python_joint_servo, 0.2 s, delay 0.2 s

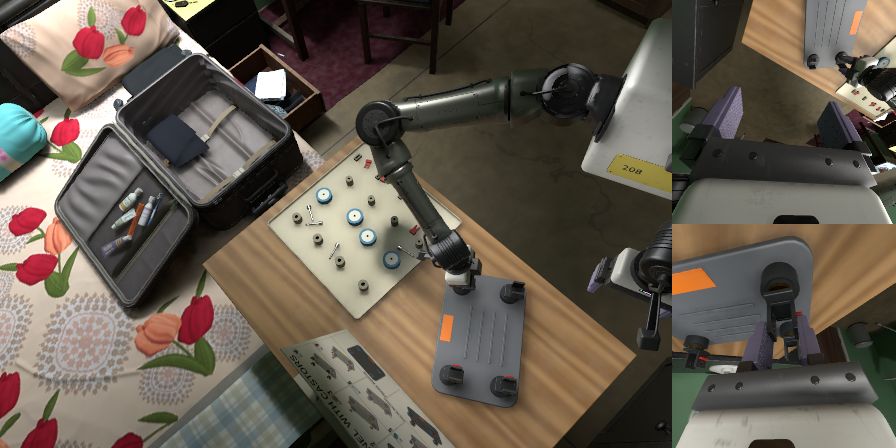R joints 63 69 -104 122 75 -50 -53, 323 -279 94, -8 32 -95, -96 -27 -1, 32. L joints 106 16 -83 114 109 -94 100, 369 -18 465, 0 0 -100, 0 -100 0, 94. Torso joints 462. Base. Camera 753 -222 1299, -31 -33 -89, -48 87 -15
right.servo_j([1.093, 1.201, -1.815, 2.128, 1.303, -0.879, -0.925])
right.gripper.move(0.032)
left.servo_j([1.853, 0.277, -1.449, 1.986, 1.901, -1.639, 1.737])
left.gripper.move(0.094)
torso.move(0.462)
base.move(0.000, 0.000, 0.000)

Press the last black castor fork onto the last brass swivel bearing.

right.servo_j([1.086, 1.196, -1.817, 2.120, 1.297, -0.872, -0.925])
right.gripper.move(0.000)
